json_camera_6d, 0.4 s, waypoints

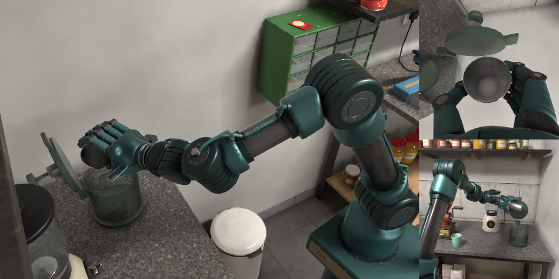R -265 20 887, -83 -11 55, -24 -82 -52, 60, tips 0 -42 144, 35 32 146, 12 36 147, -12 35 147, -35 29 146. Camera 896, -1 -75 -67
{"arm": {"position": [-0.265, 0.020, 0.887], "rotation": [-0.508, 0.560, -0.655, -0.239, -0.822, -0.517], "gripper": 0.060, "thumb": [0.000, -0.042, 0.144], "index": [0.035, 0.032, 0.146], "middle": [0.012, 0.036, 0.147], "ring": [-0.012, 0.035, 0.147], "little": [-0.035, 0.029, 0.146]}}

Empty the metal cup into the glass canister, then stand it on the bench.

{"arm": {"position": [-0.262, 0.050, 0.872], "rotation": [-0.470, 0.302, -0.830, -0.188, -0.952, -0.240], "gripper": 0.045, "thumb": [0.000, -0.008, 0.135], "index": [0.035, 0.017, 0.143], "middle": [0.012, 0.016, 0.143], "ring": [-0.012, 0.016, 0.143], "little": [-0.035, 0.017, 0.143]}}
